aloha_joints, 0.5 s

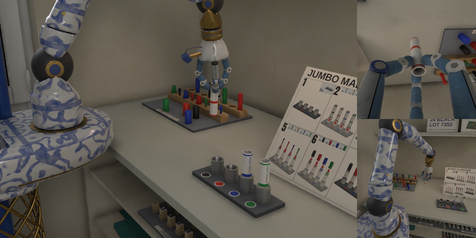R joints 12 19 -24 104 21 55 -104, 466 -206 189, 15 9 -98, 52 84 15, 17, tips 0 -14 146, 15 9 146, -16 9 145. Torso joints 490. Base. Camera -291 -1138 522, 53 78 -34, 83 -56 -1
[0.206, 0.340, -0.422, 1.821, 0.364, 0.959, -1.820, 0.12, 0.000, -0.014, 0.146, 0.015, 0.009, 0.146, -0.016, 0.009, 0.145, 0.490, 0.000, 0.000, 0.000]

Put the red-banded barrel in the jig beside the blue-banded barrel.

[0.485, 0.429, -0.452, 1.721, 0.405, 1.037, -2.122, 0.02, 0.000, -0.004, 0.141, 0.003, 0.002, 0.139, -0.004, 0.002, 0.139, 0.490, 0.000, 0.000, 0.000]
